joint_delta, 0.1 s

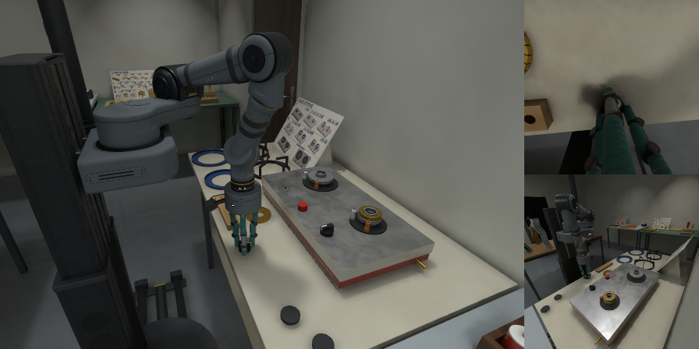R joints -32 87 66 140 8 -30 -87, 311 -88 17, 0 0 -100, 63 -77 0, 36. Torso joints 875. Base. Camera 109 -728 588, 33 83 -45, 93 -37 1

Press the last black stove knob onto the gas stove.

R500500497502500501500464 B500500500
